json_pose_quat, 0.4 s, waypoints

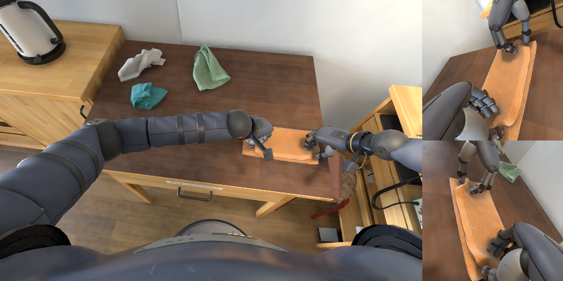R 407 -344 831, 0 0 -100, 80 59 0, 23, tips 15 28 124, 21 67 126, 4 66 125, -12 63 122, -28 67 109. L 439 -157 831, 0 0 -100, -60 80 0, 23, tips 15 -28 124, 21 -66 126, 4 -66 125, -13 -66 122, -29 -67 109. Base. Head 0 62. Camera 114 0 1458, 47 0 -88, 0 -100 0
{"right": {"position": [0.407, -0.344, 0.831], "rotation": [0.000, -0.451, -0.893, 0.000], "gripper": 0.023, "thumb": [0.015, 0.028, 0.124], "index": [0.021, 0.067, 0.126], "middle": [0.004, 0.066, 0.125], "ring": [-0.012, 0.063, 0.122], "little": [-0.028, 0.067, 0.109]}, "left": {"position": [0.439, -0.157, 0.831], "rotation": [0.000, 0.315, -0.949, 0.002], "gripper": 0.023, "thumb": [0.015, -0.028, 0.124], "index": [0.021, -0.066, 0.126], "middle": [0.004, -0.066, 0.125], "ring": [-0.013, -0.066, 0.122], "little": [-0.029, -0.067, 0.109]}, "base": [0.000, 0.000, 0.000], "head": [0.000, 1.082]}

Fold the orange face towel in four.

{"right": {"position": [0.404, -0.346, 0.832], "gripper": 0.025, "thumb": [0.015, 0.027, 0.124], "index": [0.021, 0.067, 0.125], "middle": [0.004, 0.067, 0.125], "ring": [-0.013, 0.066, 0.121], "little": [-0.027, 0.069, 0.110]}, "left": {"position": [0.436, -0.155, 0.832], "gripper": 0.024, "thumb": [0.015, -0.027, 0.124], "index": [0.021, -0.067, 0.126], "ring": [-0.013, -0.067, 0.122], "little": [-0.028, -0.069, 0.109]}}
